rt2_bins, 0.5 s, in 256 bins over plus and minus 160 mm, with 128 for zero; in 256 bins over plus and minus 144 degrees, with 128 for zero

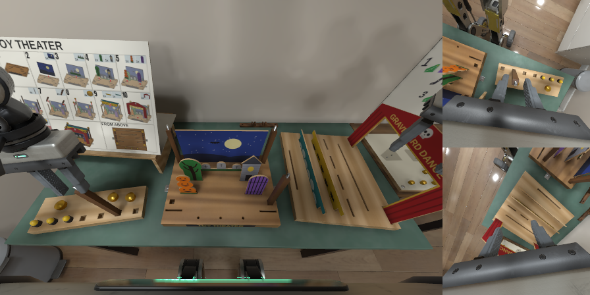R 289 -366 282, -1 0 -100, 71 71 0, 60. L 256 307 213, -24 -3 -97, -14 99 0, 32. Base. Head 0 52. Camera 115 0 527, 61 0 -79, 0 -100 0

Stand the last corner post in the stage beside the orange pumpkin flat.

0 128 128 128 128 128 128 115 128 128 94 128 128 128 181 128 128 128 128 128
